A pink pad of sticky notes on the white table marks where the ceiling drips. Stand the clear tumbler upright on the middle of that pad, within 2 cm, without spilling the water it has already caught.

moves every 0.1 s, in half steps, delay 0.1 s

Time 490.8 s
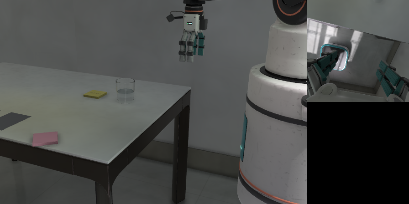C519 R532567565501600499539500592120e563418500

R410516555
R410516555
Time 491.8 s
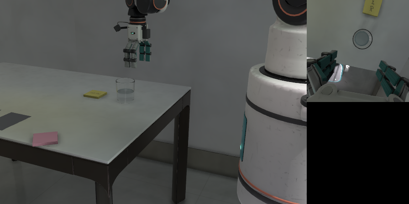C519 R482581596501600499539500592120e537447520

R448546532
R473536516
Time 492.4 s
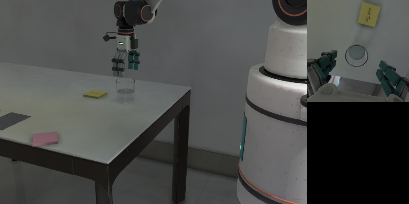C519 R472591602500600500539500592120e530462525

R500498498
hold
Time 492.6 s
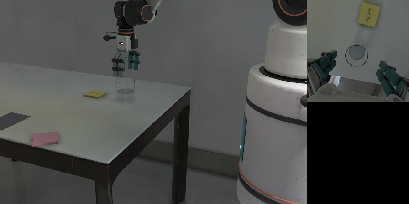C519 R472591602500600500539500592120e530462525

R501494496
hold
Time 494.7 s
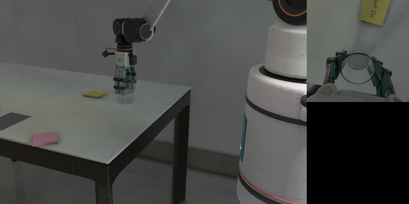C519 R471608601500600500539500592076e527473528

R500462498
R501450496
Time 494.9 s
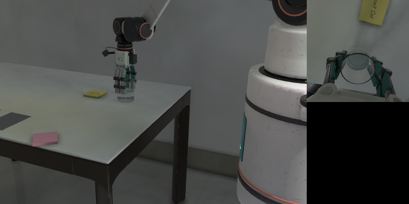C519 R471606601500600500539500592076e527472528

R501454496
R500468498
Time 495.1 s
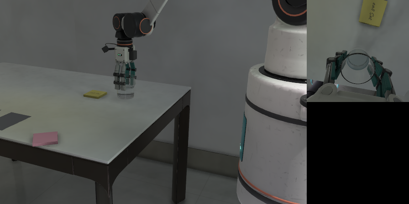C519 R471603601500600500539500592076e528469527

hold
R500492498
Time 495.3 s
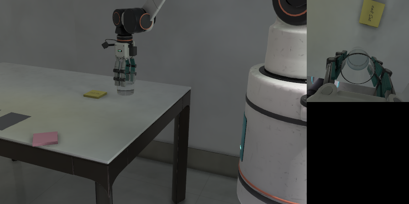C519 R471598601500600500539500592076e528466526

hold
hold
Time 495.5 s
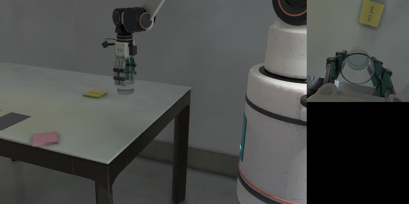C519 R471598601500600500539500592076e528466526

hold
R497494489
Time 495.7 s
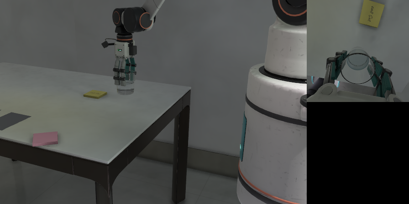C519 R471598601500600500539500592076e528466526

R487492476
R474492454
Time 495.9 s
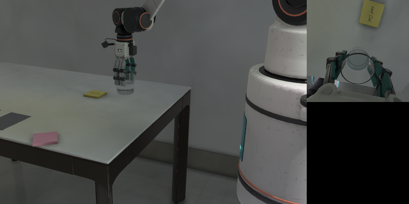C519 R470598600500600500539500592076e528466526

R465492435
R454492420
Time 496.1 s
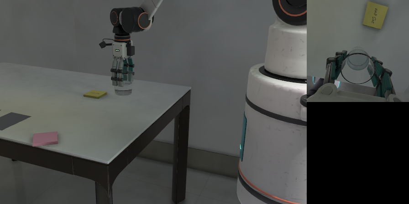C519 R468597596500600500539500592076e526464524

R448490411
R448492406
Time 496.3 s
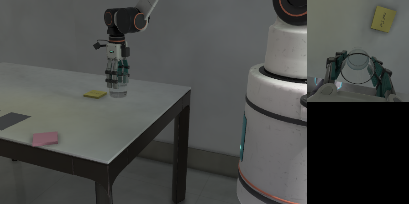C519 R463597588500600500539500592076e523462520

R448492406
R448492406
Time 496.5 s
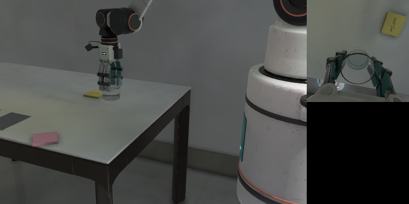C519 R457597577500600501539499592076e520460515

R448490406
R448490406
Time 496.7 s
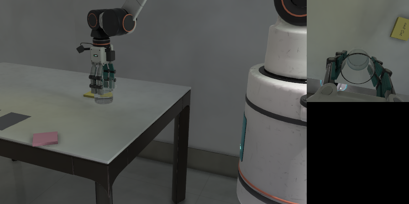C519 R451597567500600501539499592076e516458510

R447492408
R447492408
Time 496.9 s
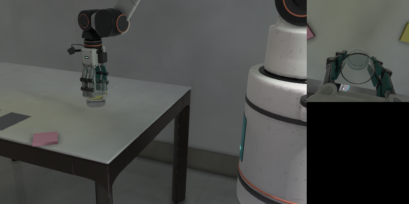C519 R445596557500600501539499592076e513457505

R448492406
R448492406
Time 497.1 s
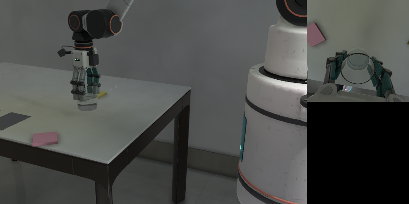C519 R439596547500600501539499592076e510456500

R447492408
R447492408
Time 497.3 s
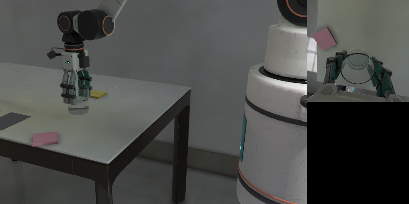C519 R433596536500600501539499592076e507456494

R449492409
R453494416
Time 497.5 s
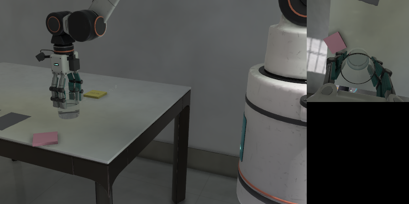C519 R427595526500600501539499592076e504456489

R457500425
R465514442
